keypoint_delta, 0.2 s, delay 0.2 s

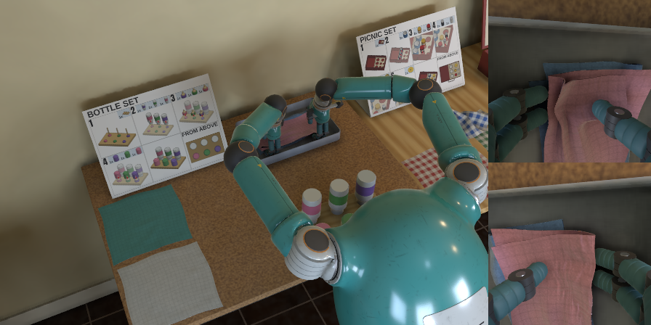R 170 1375 1443, -11 96 27, 38 29 -88, 40, tips 0 -29 145, 12 28 147, -12 28 147. L 4 1375 1375, -11 96 27, -36 -29 88, 40, tips 0 30 145, 12 -28 146, -12 -28 146. Base. Camera 1405, -4 73 68, 100 6 0

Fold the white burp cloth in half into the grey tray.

R500496500498499504502501496t500500500i500500500m500500500 L500496500502501496498499504t500499500i500500500m500500500 B500500500
